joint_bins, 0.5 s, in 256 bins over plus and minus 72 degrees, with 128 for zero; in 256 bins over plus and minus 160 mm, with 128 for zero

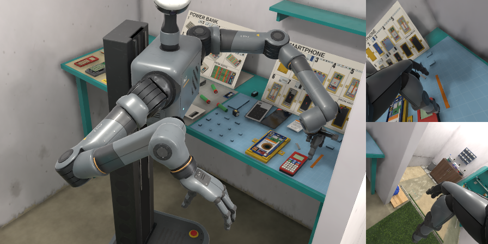R joints -36 55 63 136 82 -87 8, 353 -494 254, 0 0 -100, 100 0 0, 96, tips 17 -13 122, 29 106 123, 6 107 125, -18 107 121. L joints 88 37 -96 72 -109 94 -49, 607 138 49, 0 1 -100, -22 -98 -1, 54, tips 17 2 124, 28 -94 125, 6 -43 75, -13 -40 67. Torso joints 670. Base. Camera 521 -1208 1026, -26 78 -57, 94 33 2

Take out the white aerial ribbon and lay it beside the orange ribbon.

128 128 128 128 128 128 128 255 128 128 128 128 128 128 128 128 128 128 128 128 128 144 126 178 130 136 161 115 128 122 128 127 134 128 128 128 126 128 128 127 128 128 128 128
